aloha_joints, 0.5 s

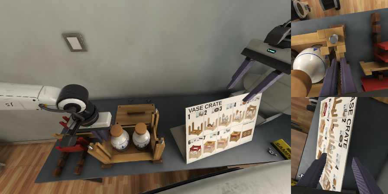R joints 147 82 -122 112 106 -110 -63, 341 -420 327, 0 0 -100, 100 6 0, 60. L joints 108 34 -119 122 -86 67 75, 358 130 132, 0 0 -100, 13 99 0, 7. Torso joints 390. Base. Head -12 46. Camera 149 -17 580, 68 -15 -72, -21 -98 0
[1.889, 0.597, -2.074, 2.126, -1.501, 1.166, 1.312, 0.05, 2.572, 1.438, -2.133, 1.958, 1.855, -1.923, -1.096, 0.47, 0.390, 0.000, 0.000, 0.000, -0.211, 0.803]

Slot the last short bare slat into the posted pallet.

[1.820, 0.579, -2.111, 2.107, -1.589, 1.120, 1.341, 0.00, 2.572, 1.438, -2.133, 1.958, 1.855, -1.923, -1.096, 0.47, 0.390, 0.000, 0.000, 0.000, -0.211, 0.803]
